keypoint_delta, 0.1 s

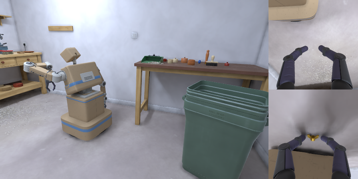R -479 1100 2078, -7 89 -45, 99 0 -15, 44, tips 0 -30 146, 0 30 146. L -1009 596 1706, 0 100 -1, -49 0 -87, 30, tips 0 23 146, 0 -23 147. Base. Camera 1116, 1 32 95, 100 -2 0

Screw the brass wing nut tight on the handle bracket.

R500502500516500498484500503t500504500i500496501 L500500500500499500500499500t500500500i500499500 B500500500
